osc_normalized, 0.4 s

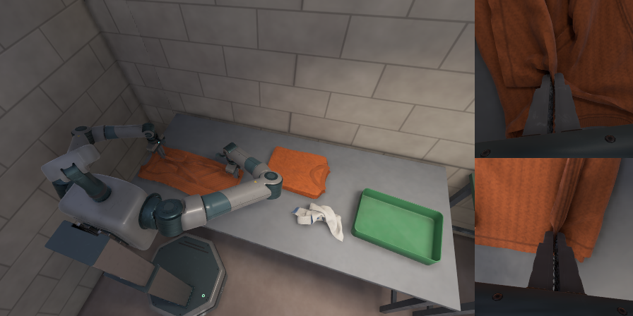R 559 -275 27, 0 0 -100, 100 -4 0, 3. L 566 243 36, 0 0 -100, -100 4 0, 4. Base. Camera -151 -667 1342, 52 27 -81, 33 -94 -10

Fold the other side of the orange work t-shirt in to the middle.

[0.001, 0.003, -0.004, 0.000, 0.000, 0.000, 0.98, 0.000, 0.000, 0.000, -0.006, 0.004, 0.000, 0.97, 0.000, 0.000, 0.000]
